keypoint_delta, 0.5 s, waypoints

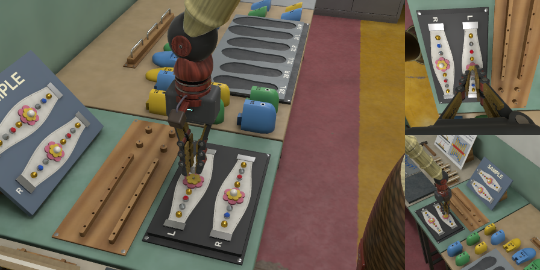R -19 586 657, -1 100 0, -96 -1 28, 11. Camera 651, 0 62 79, 100 0 0

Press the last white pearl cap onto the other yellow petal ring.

R500512501490501502510501496
